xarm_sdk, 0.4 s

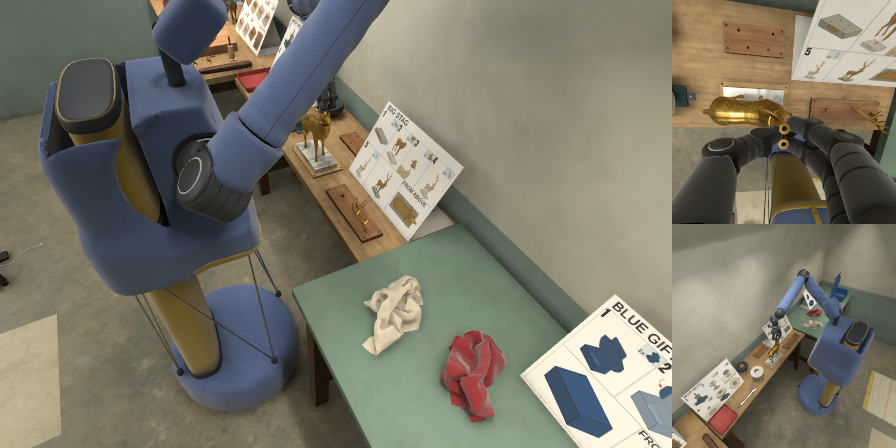R 505 223 1056, 3 -12 -99, 8 -99 12, 3, tips 0 -13 176, 15 12 178, -15 12 178. Base. Camera 59 -950 1773, 27 63 -72, 93 -37 2
arm.set_servo_cartesian([505.1, 222.5, 1055.8, 173.2, -1.0, 4.7])
arm.set_gripper_position(14)
arm.move_thumb(0.0, -12.7, 175.9)
arm.move_index(15.2, 12.4, 177.8)
arm.move_middle(-15.2, 12.3, 177.8)
base.move(0.0, 0.0, 0.0)

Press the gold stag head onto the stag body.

arm.set_servo_cartesian([504.4, 222.4, 1049.0, 173.2, -0.9, 4.7])
arm.set_gripper_position(0)
arm.move_thumb(0.0, 15.4, 160.8)
arm.move_index(15.2, -13.2, 165.9)
arm.move_middle(-15.2, -14.6, 164.0)
base.move(0.1, -0.1, 0.0)
